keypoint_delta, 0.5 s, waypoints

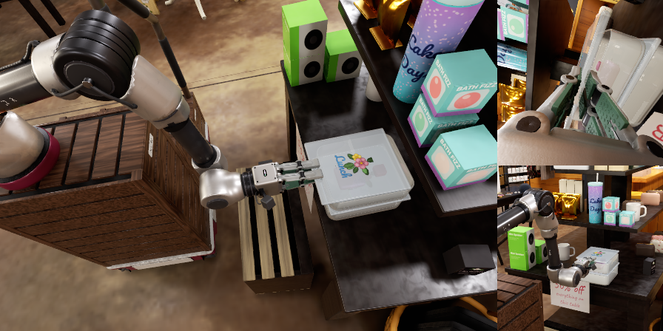R 69 646 353, 99 0 14, 0 100 1, 9. Camera 794, -12 85 51, 99 14 0

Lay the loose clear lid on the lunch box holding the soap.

R500512503500481500501519500
